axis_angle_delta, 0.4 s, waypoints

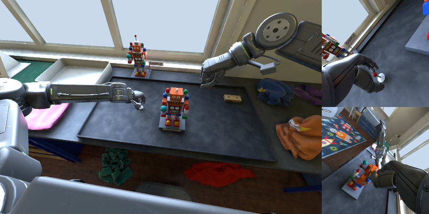R 457 -97 270, 0 9 -100, -2 100 9, 0, tips 29 55 86, 17 35 53, 4 34 53, -8 31 50, -18 32 46. L 519 178 43, 0 -1 -100, -96 27 0, 38, tips 12 -15 104, 20 -65 106, 5 -65 106, -8 -34 55, -18 -33 50. Base. Camera 128 11 554, 61 9 -79, 14 -99 0

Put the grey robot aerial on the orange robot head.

right position: 0.0 0.0 0.0; thumb: 0.0 0.0 0.0; index: 0.0 0.0 0.0; middle: 0.1 0.0 0.0; ring: 0.0 0.0 0.0; little: 0.0 -0.1 0.1
left position: 0.2 0.2 -2.0; rotation: 0.08 0.01 1.00 1.5; gripper: 3.8; thumb: 0.0 0.0 0.0; index: 0.0 0.0 0.0; middle: 0.0 0.0 0.0; ring: 0.0 0.0 0.0; little: 0.0 0.0 0.0
base: 0.0 0.0 0.0
